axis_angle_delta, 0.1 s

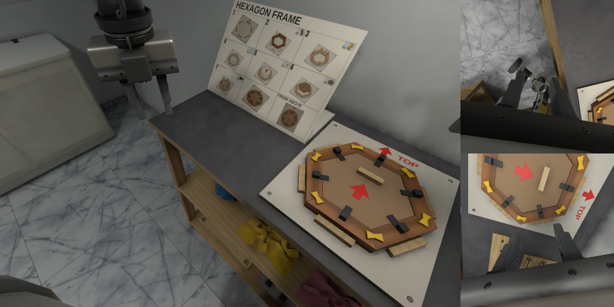R 448 -289 208, 0 1 -100, 100 1 0, 50. L 389 230 211, 0 0 -100, 50 -87 0, 38. Base. Camera 116 19 446, 65 16 -74, 25 -97 0

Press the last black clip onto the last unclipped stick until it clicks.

right position: 0.0 -0.1 0.2; rotation: 0.42 0.91 -0.02 0.1
left position: 0.0 0.0 0.0
base: 0.0 0.0 0.0
